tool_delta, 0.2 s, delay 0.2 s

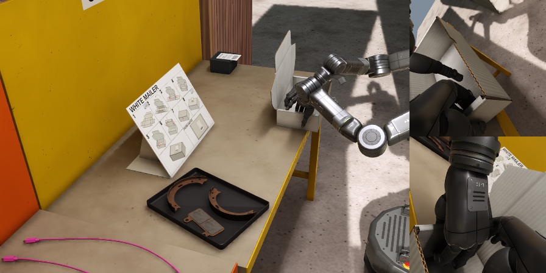R 353 936 1726, -24 97 -2, -92 -23 -33, 96, tips 15 -6 124, 23 115 120, 4 100 125, -13 100 121, -27 99 105. L 359 974 1664, -22 98 0, -39 -8 -91, 6, tips 14 -42 124, 21 -63 125, 4 -64 124, -12 -61 120, -27 -64 109. Base. Camera 1810, -3 52 85, 100 5 0

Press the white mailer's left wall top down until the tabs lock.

R497492520509499501487t500500500i497464507m500499500r500500500l500502500 L501498503500501500494t504487495i500505499m500501499r500502500l500499500 B500500500
